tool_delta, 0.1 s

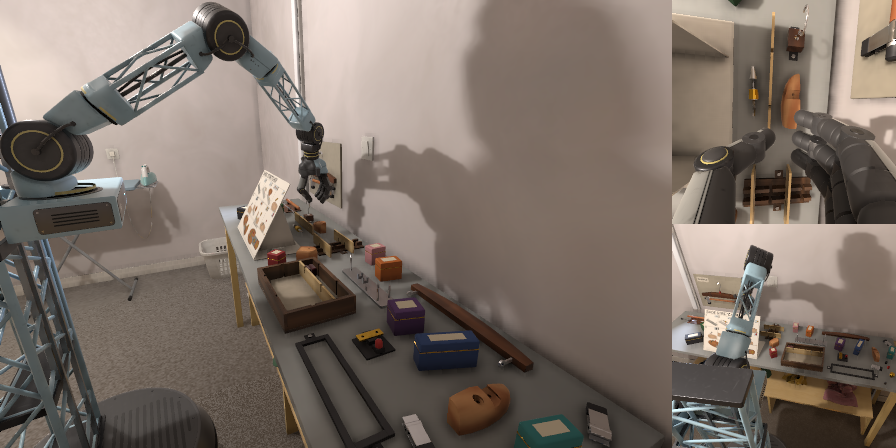R -96 296 1342, 1 97 26, 91 -12 41, 21, tips 0 -24 176, 30 22 178, 0 21 178, -30 22 178. Camera 463, 0 30 95, 100 2 0

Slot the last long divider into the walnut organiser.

R515494513500497500495t500504499i500497499m500499500r500497499
